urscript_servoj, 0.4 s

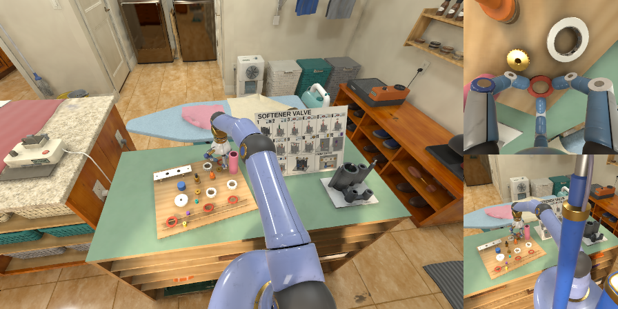R joints -2 70 19 48 -20 65 6, 683 101 9, -1 0 -100, 98 21 -1, 36, tips 0 -28 132, 24 14 132, -20 12 132. Torso joints 574. Base. Camera 20 140 750, 69 -9 -72, -13 -99 0
servoj([-0.0281, 1.2189, 0.3394, 0.8377, -0.3516, 1.1357, 0.0977])
rq_move(190)
set_thumb([0.000, -0.028, 0.132])
set_index([0.024, 0.014, 0.132])
set_middle([-0.020, 0.012, 0.132])
set_torso([0.574])
set_base([0.000, 0.000, 0.0000])

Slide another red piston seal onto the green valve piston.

servoj([-0.0195, 1.1367, 0.3450, 0.8662, -0.3364, 1.1893, 0.0932])
rq_move(196)
set_thumb([0.000, -0.026, 0.132])
set_index([0.022, 0.013, 0.131])
set_middle([-0.019, 0.011, 0.132])
